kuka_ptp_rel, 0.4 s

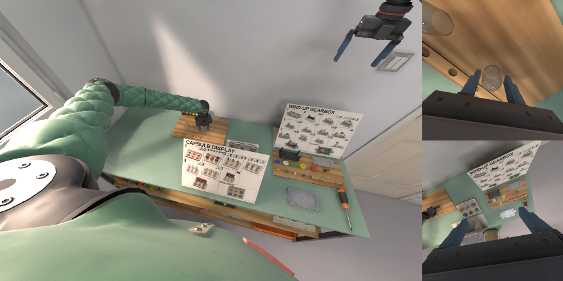R joints 105 44 -93 91 -80 97 -133, 851 -253 594, 0 0 -100, 0 -100 0, 110. L joints 70 49 -102 88 76 -62 83, 779 350 39, 0 0 -100, 63 -77 0, 51. Torso joints 866. Base. Head 22 52. Camera 136 29 837, 56 23 -79, 37 -93 0

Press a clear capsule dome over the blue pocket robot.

L: PTP_REL {A1 -0.01, A2 0.00, A3 0.01, A4 -0.03, A5 0.06, A6 -0.01, A7 -0.06}
L: GRIP(35.9)
